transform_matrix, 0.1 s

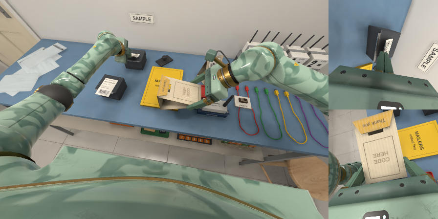R 408 -47 1005, 0 63 -78, 100 -1 -1, 103. L 699 315 919, 67 0 -74, 74 0 67, 0. Base. Camera 128 11 1364, 48 8 -87, 16 -99 0
right matrix: 0.008 1.000 -0.001 0.408 0.778 -0.005 0.628 -0.047 0.628 -0.006 -0.778 1.005; gripper: 0.103
left matrix: 0.001 0.743 0.670 0.699 1.000 -0.004 0.003 0.315 0.005 0.670 -0.743 0.919; gripper: 0.000
base: 0.000 0.000 0.000

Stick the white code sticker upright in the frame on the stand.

right gripper: 0.101
left matrix: 0.002 0.746 0.666 0.703 1.000 -0.005 0.003 0.314 0.005 0.666 -0.746 0.945
